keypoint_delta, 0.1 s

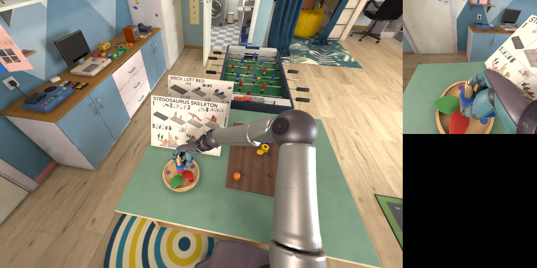R -107 710 455, -31 87 -39, -78 0 63, 32, tips 14 14 124, 15 79 125, 7 43 73, -10 41 63, -22 40 57. Base. Camera 811, 0 74 68, 100 0 0

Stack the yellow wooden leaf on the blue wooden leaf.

R500500500503500497497500503t500500500i500501500m500500501r500500502l501500502
